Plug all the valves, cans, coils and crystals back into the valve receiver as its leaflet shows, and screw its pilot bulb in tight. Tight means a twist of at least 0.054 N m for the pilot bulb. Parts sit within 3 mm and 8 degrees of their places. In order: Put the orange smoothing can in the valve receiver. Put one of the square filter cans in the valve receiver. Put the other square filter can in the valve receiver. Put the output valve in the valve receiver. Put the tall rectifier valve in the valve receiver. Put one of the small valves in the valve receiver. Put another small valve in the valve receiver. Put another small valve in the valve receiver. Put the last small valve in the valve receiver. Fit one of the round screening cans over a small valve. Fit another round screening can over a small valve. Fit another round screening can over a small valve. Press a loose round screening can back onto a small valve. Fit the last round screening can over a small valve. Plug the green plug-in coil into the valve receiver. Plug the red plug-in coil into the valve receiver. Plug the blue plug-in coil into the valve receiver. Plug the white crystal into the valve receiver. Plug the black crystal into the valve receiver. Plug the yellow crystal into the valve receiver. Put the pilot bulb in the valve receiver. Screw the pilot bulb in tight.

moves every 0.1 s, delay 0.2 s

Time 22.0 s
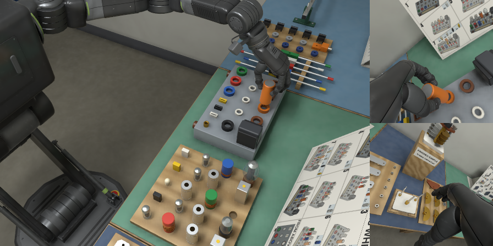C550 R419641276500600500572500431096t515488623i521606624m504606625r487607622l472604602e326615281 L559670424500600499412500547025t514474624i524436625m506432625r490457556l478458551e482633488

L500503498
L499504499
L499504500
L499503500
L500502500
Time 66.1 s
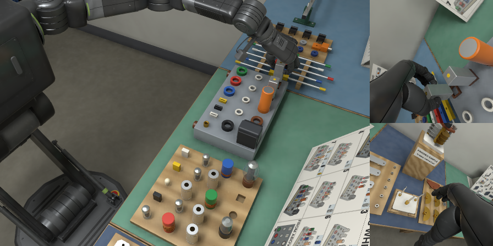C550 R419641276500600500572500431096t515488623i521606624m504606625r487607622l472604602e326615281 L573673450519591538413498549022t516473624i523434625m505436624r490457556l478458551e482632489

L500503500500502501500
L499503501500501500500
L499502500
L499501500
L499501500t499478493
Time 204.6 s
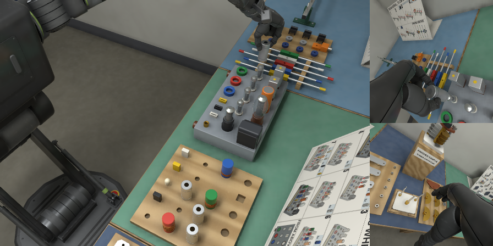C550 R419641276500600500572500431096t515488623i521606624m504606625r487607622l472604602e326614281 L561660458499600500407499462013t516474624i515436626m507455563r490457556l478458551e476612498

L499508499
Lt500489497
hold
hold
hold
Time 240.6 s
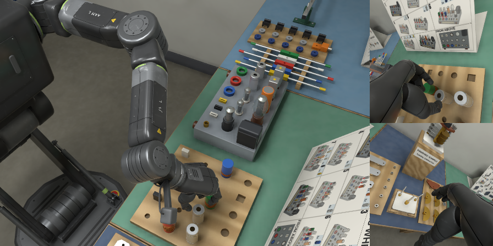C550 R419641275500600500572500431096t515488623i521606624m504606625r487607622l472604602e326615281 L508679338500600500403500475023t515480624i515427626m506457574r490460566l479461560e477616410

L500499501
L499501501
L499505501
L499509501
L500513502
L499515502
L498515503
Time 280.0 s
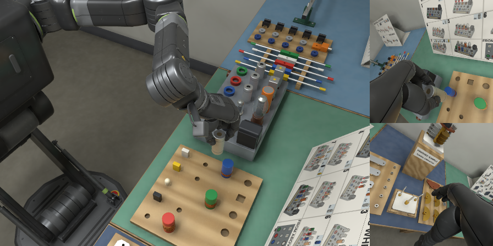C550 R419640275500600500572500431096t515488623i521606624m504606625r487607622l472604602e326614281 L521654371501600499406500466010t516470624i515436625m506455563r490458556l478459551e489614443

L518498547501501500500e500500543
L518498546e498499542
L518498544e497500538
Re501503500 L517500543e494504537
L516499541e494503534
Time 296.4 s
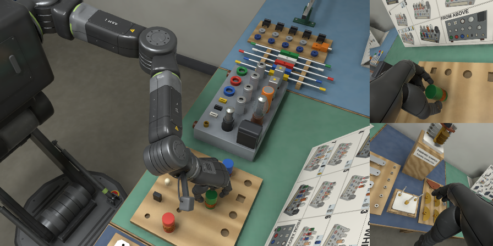C550 R419641275500600500572500431096t515488623i521606624m504606625r487607622l472604602e326615281 L516691349500600500403500476024t515480624i515427626m506456574r490460566l479461560e483635422

Lt500496500i500504500
Lt500497500i500504500
Lt500496500i500505500
Lt500498499i500503499
Lt501489497i501511497m500500498r500500498l500500498
Lt502481494i503519493m500500497r500500497l500500497
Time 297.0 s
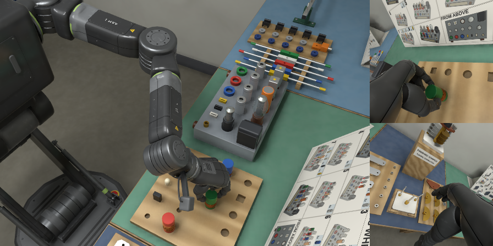C550 R419641275500600500572500431096t515488623i521606624m504606625r487607622l472604602e326615281 L516691349500600500403500476015t515475624i515433626m506456574r490460566l479461560e483635422

Lt502478493i503521493m500500497
Lt502478494m500500497r500500497l501500497
Lm500500497r500500497
Lm500500497l501499497
Lm500500497r500500497
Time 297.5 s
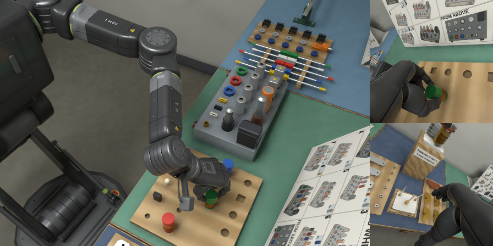C550 R419641275500600500572500431096t515488623i521606624m504606625r487607622l472604602e326615281 L516691349500600500403500476012t515473624i515435625m507456570r490460562l479461556e483635422

hold
Lm500500497r500499497l500500498
L500496502
L500492501t501479493m500500497r500499498
L500488501r500499498l500499499
L499486501
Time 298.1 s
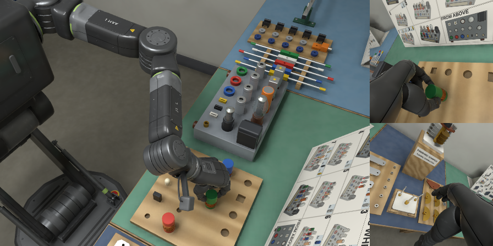C550 R419641275500600500572500431096t515488623i521606624m504606625r487607622l472604602e326615281 L516690349500600500403500476012t515473624i515435625m507456565r490459558l479460552e483634422

L499482502i504521493m500499499r499499499
L499477502r499499499l500499499
L500472504e502484502
L500471507e503482505
L500471516
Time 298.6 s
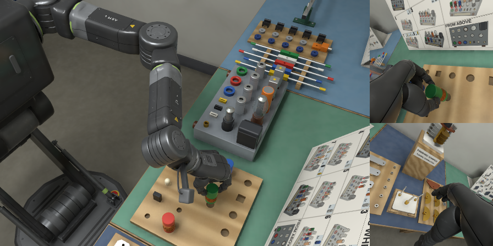C550 R419641275500600500572500431096t515488623i521606624m504606625r487607622l472604602e326614281 L516681349500600500403500476013t514472624i517434625m507455563r490458556l478459551e484630423

L498474524
L497480535500499500500t504480494r500499500
L496487542500498500500
L496491548
L496493550500498501500
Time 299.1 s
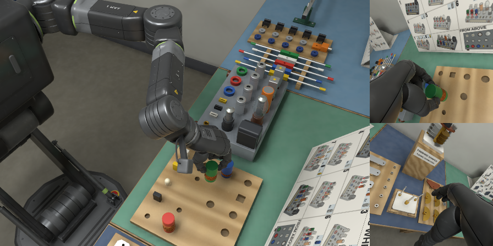C550 R419641275500600500572500431096t515488623i521606624m504606625r487607622l472604602e326614281 L515670362500600500403500475013t515472624i517434625m507455563r490457556l478458551e488624435

L496494551e505496547
L497494551501498501500
L499493551
L502494551
L506496551500499500500
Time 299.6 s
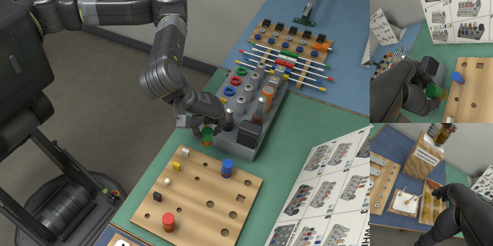C550 R419641275500600500572500431096t515488623i521606624m504606625r487607622l472604602e326615281 L514667386500600500404500472013t515472624i517434625m507455563r490457556l478458551e490623458

L510497550
L516498550e489498545
L519498548e487497542
L522498547e485499541
L524498546e484500537
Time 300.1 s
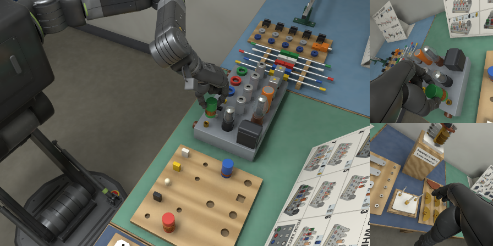C550 R419641276500600500572500431096t515488623i521606624m504606625r487607622l472604602e326615281 L519666410500600500404500471013t515472624i517434625m507455563r490457556l478458551e485623481

L525499546t504480493e483501535
L524499545e483501531
L524499546e482501530
L523500546e482501527
L522500546
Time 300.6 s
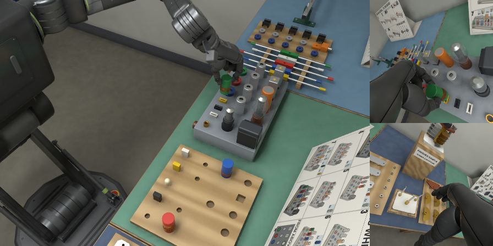C550 R419641276500600500572500431096t515488623i521606624m504606625r487607622l472604602e326615281 L531666432500600500404500472013t516472624i517434625m507455563r490457556l478458551e477623498

L521499544
L519500541
L519499537
L517499532
L516499529
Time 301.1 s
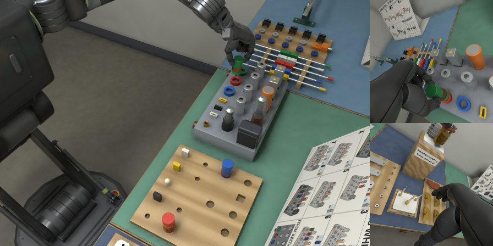C550 R419641276500600500572500431096t515488623i521606624m504606625r487607622l472604602e326615281 L542666453499600500404499472013t517472624i517434625m507455563r490457556l478458551e469624508

L513502525
L511506522
L507511515
L504514509
L501513503
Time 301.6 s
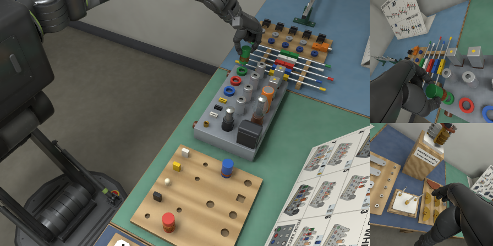C550 R419641276500600500572500431096t515488623i521606624m504606625r487607622l472604602e326615281 L548669465499600500404499472013t517472624i517434625m507455563r490457556l478458551e466625511

L500511501
L499505499
hold
hold
hold
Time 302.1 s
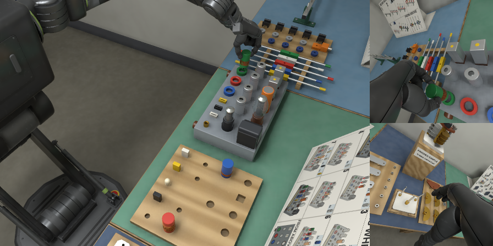C550 R419641276500600500572500431096t515488623i521606624m504606625r487607622l472604602e326615281 L548673466500600500404500472013t517472624i517434625m507455563r490457556l478458551e466625512

hold
hold
L500499498
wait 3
L499500499
L497500499501500499500
L496501498502500498500
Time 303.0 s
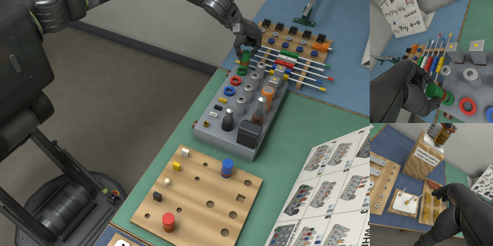C550 R419641276500600500572500431096t515488623i521606624m504606625r487607622l472604602e326615281 L548673465500600500404500471013t517472624i517434625m507455563r490457556l478458551e466625511

L496501499503500498500
L496502499
L497502500501500499500
L498502500
L500502500
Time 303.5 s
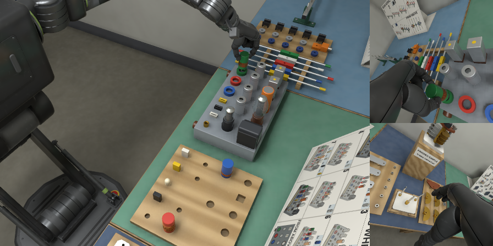C550 R419641276500600500572500431096t515488623i521606624m504606625r487607622l472604602e326615281 L547675465502600503404503472013t517472624i517434625m507455563r490457556l478458551e465626512

L500502500
L500502499
L499502499
L499502500
L499502500
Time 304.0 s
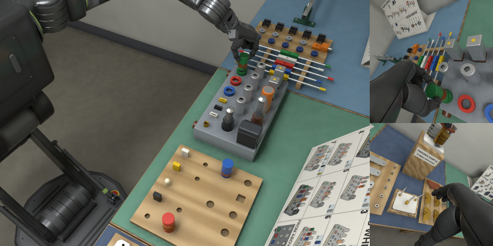C550 R419641276500600500572500431096t515488623i521606624m504606625r487607622l472604602e326615281 L547676465503600503404503472013t517472624i517434625m507455563r490457556l478458551e465626512

L499503500
L499503499
L499503499
L500502499
L500501499
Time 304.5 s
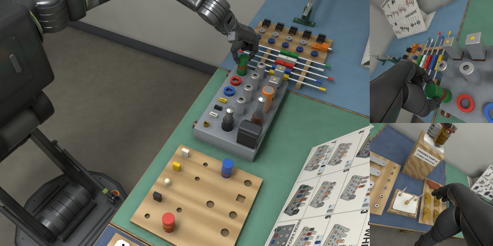C550 R419641276500600500572500431096t515488623i521606624m504606625r487607622l472604602e326615281 L547678465503600503404503472013t517472624i517434625m507455563r490457556l478458551e465626512

L499502500
L499503500
L499504500
L499505499t503481495i502522492
L498506499
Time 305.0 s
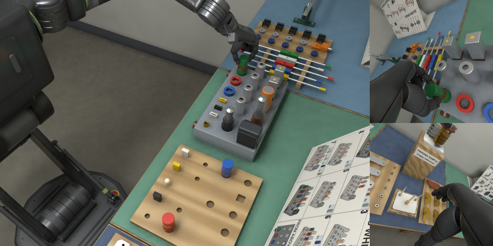C550 R419641276500600500572500431096t515488623i521606624m504606625r487607622l472604602e326615281 L547678465503600503404504471012t517472623i517434625m507455563r490457556l478458551e465626512

L498507499
L499508499501500501500
L500500500500500501500
hold
L500500500500500500500
hold
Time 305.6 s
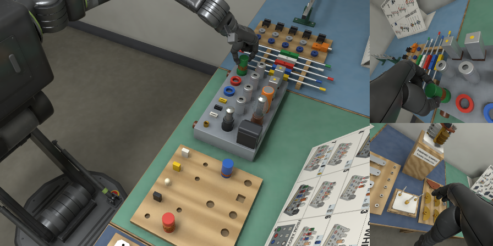C550 R419641276500600500572500431096t515488623i521606624m504606625r487607622l472604602e326615281 L547678465503600503404503471012t516472624i516434625m507455563r490457556l478458551e465626512

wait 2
L498500499501500501500
L498499499
L499498499
L499497499
hold
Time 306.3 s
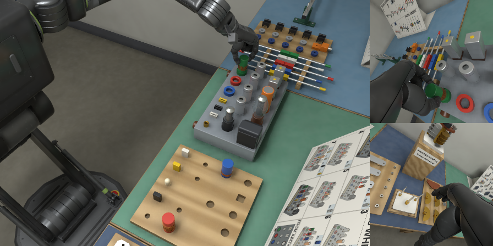C550 R419641276500600500572500431096t515488623i521606624m504606625r487607622l472604602e326615281 L547678465502600504404503472012t517471624i516434625m507455563r490457556l478458551e466626512

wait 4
Lt502482494i503523491
hold
hold
Lt501491498i500512497
Lt500499500i499500500
Lt500501500i500499500
Lt500501500i500499500
Lt500502500i500499500
Lt500503500i500498500
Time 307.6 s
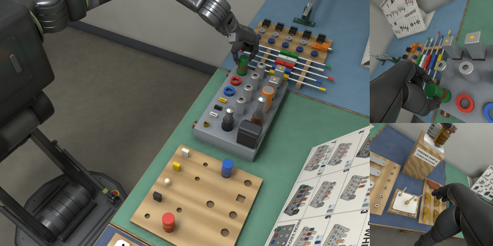C550 R419641276500600500572500431096t515488623i521606624m504606625r487607622l472604602e326615281 L547678465502600504404503472015t516473624i516431626m507455563r490457556l478458551e466626512

Lt500507500i500494500m500501504r500502503l500500502
Lt499507500m500500506r500501503l500501503
Li499497499m500500506r500502507l501502506
Lm500500506l501502505
Li499500500m500501505r500500504l500500503
Lm500501504r500500502l500500502
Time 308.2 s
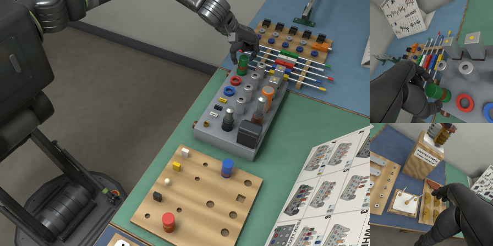C550 R419641276500600500572500431096t515488623i521606624m504606625r487607622l472604602e326615281 L547678465502600504404503472025t516481624i516425625m507455569r490459561l479460555e466626512

L499497500r500500502l500500502
L499494500
L499489499
L500485499r500501501
L500481499
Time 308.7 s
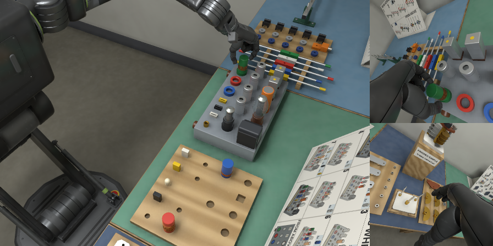C550 R419641276500600500572500431096t515488623i521606624m504606625r487607622l472604602e326615281 L547677465502600504404503472025t515481624i515425626m507457574r490459565l479461559e466626512

L500478500
L499477500
L499480500
L499486500
hold
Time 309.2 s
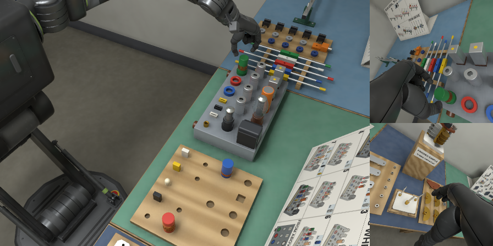C550 R419641276500600500572500431096t515488623i521606624m504606625r487607622l472604602e326615281 L547667465502600504404503471026t515481624i515425626m507457574r490460566l479461559e466625512

hold
hold
L497499493
L493499486
L489499478
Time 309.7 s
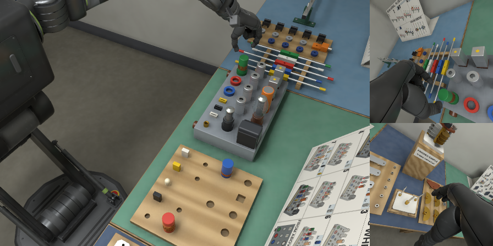C550 R419641276500600500572500431096t515488623i521606624m504606625r487607622l472604602e326615281 L546665465502600504404503471026t515481624i515425626m507457574r490460566l479461559e466625511

L487499474499500500500
L484499468499501500500
L481499465
L479499461499501501500
L478499459499501501500e514498483
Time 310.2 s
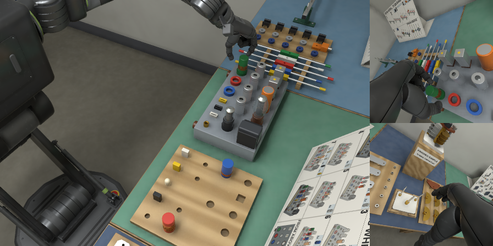C550 R419641276500600500572500431096t515488623i521606624m504606625r487607622l472604602e326615281 L540665451502600503404503472026t515481624i515425626m507457574r490460566l479461559e470625507

L478500457499501501500e516497479
L478499455
L478498454499501501500
L479497454
L480498455499501501500
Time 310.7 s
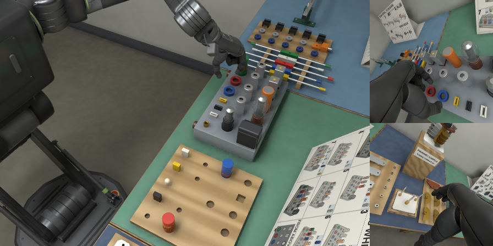C550 R419641276500600500572500431096t515488623i521606624m504606625r487607622l472604602e326615281 L529665430502600501404502473026t515481624i515425626m507457574r490460566l479461559e478625497

L480498456
L480498456499501501500e515498465
L479498454499502500500e514497462
L479498454e513498460
L480499455e511500457
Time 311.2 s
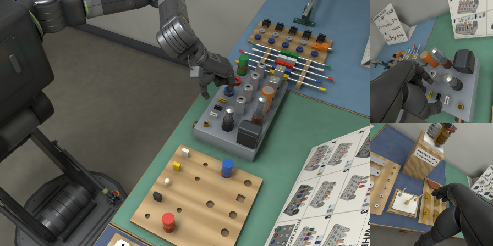C550 R419641276500600500572500431096t515488623i521606624m504606625r487607622l472604602e326614281 L519664407501600500403501475026t515481624i515425626m507457574r490460566l479461559e486625480

L481499455e509494456
L481498454499501501500e506481456
L481499455e503476456
L482497455e500475456
L482497456e498483455
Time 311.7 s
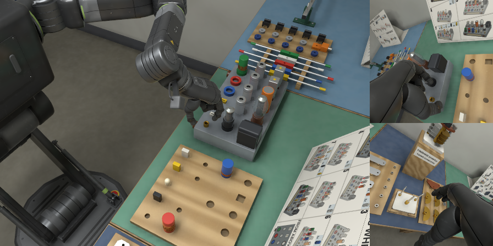C550 R419641276500600500572500431096t515488623i521606624m504606625r487607622l472604602e326615281 L510664385500600499403500476026t515481624i515425626m507457574r490460566l479461559e490619458

L482500457500501500500e495485455
L482500456e493487455
L482499455e490490455
L481503456e488499452
L482498455499501499500
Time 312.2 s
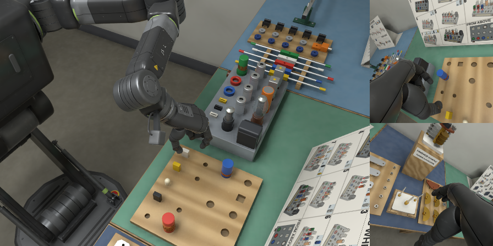C550 R419641275500600500572500431096t515488623i521606624m504606625r487607622l472604602e326615281 L501664362500600500403500477026t515481624i515425626m507457574r490460566l479461559e487612435

L482501456
L482503457500501500500
L484507461
L486514466499501500500
L491522477
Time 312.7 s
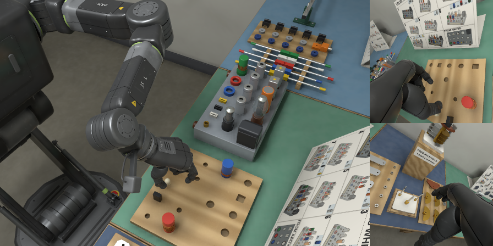C550 R419641275500600500572500431096t515488623i521606624m504606625r487607622l472604602e326614281 L493665340500600500402500478026t515481624i515425626m507457574r490460566l479461559e479614413

L495527487e492513485
L498527496
L499522499
L499516500
L499512501
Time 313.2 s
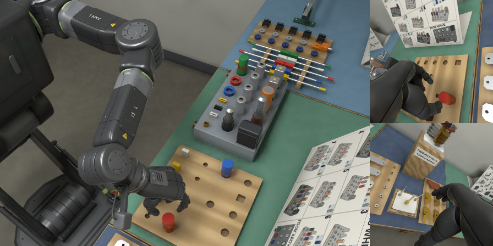C550 R419641275500600500572500431096t515488623i521606624m504606625r487607622l472604602e326615281 L490678333500600499402500479026t515481624i515425626m507457574r490460566l479461559e475620406

L499506501
L499502502
hold
hold
hold
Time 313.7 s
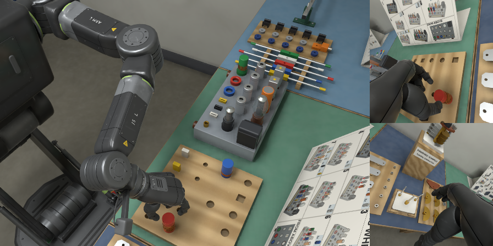C550 R419641275500600500572500431096t515488623i521606624m504606625r487607622l472604602e326614281 L490681333500600499402500479026t515481624i515425626m507457574r490460566l479461559e475622406

hold
hold
L500498503
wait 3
L500503502
L500507502
L500512501
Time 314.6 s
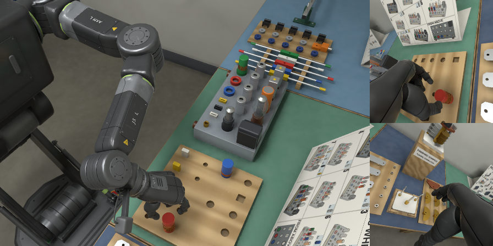C550 R419641275500600500572500431096t515488623i521606624m504606625r487607622l472604602e326614281 L490681333500600499402500479026t515481624i515425626m507457574r490460566l479461559e475622407

L500514501
L499516501
L499516502
L499513502
L499509502
